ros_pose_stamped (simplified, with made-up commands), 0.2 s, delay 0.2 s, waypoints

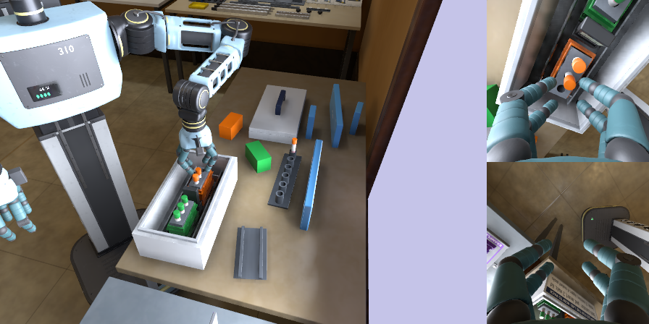R 362 -201 190, 0 0 -100, -100 6 0, 41, tips 19 -29 131, 19 29 131, -19 29 131, -19 -29 131. L 360 225 114, -2 -2 -100, -39 -92 2, 29, tips 18 23 131, 19 -23 131, -19 -22 131, -19 22 131. Base. Camera 984 -86 735, -60 45 -66, 60 80 0
right_pose: {position: {x: 0.3624, y: -0.2009, z: 0.1898}, orientation: {x: 0.686, y: -0.727, z: 0.000, w: 0.001}}
right_gripper: {position: 0.0414}
right_thumb: {thumb_x: 0.0186, thumb_y: -0.0286, thumb_z: 0.1313}
right_index: {index_x: 0.0186, index_y: 0.0291, index_z: 0.1311}
right_middle: {middle_x: -0.0186, middle_y: 0.0291, middle_z: 0.1314}
right_ring: {ring_x: -0.0186, ring_y: -0.0288, ring_z: 0.1308}
left_pose: {position: {x: 0.3602, y: 0.2254, z: 0.1143}, orientation: {x: 0.980, y: -0.197, z: -0.006, w: 0.009}}
left_gripper: {position: 0.0293}
left_thumb: {thumb_x: 0.0182, thumb_y: 0.0229, thumb_z: 0.1309}
left_index: {index_x: 0.0186, index_y: -0.0226, index_z: 0.1309}
left_middle: {middle_x: -0.0186, middle_y: -0.0221, middle_z: 0.1311}
left_ring: {ring_x: -0.0186, ring_y: 0.0216, ring_z: 0.1310}
base: {forward: 0.0000, left: 0.0000, turn_left: 0.000}

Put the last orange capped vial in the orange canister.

right_pose: {position: {x: 0.3620, y: -0.2014, z: 0.1898}, orientation: {x: 0.686, y: -0.727, z: 0.004, w: 0.000}}
right_gripper: {position: 0.0407}
right_index: {index_x: 0.0186, index_y: 0.0291, index_z: 0.1312}
right_middle: {middle_x: -0.0186, middle_y: 0.0290, middle_z: 0.1314}
right_ring: {ring_x: -0.0186, ring_y: -0.0287, ring_z: 0.1309}
left_pose: {position: {x: 0.3648, y: 0.2656, z: 0.1577}, orientation: {x: 0.979, y: -0.201, z: -0.006, w: 0.009}}
left_thumb: {thumb_x: 0.0181, thumb_y: 0.0227, thumb_z: 0.1309}
left_index: {index_x: 0.0186, index_y: -0.0227, index_z: 0.1309}
left_middle: {middle_x: -0.0186, middle_y: -0.0226, middle_z: 0.1312}
left_ring: {ring_x: -0.0186, ring_y: 0.0209, ring_z: 0.1307}
base: {forward: 0.0005, left: 0.0002, turn_left: 0.000}
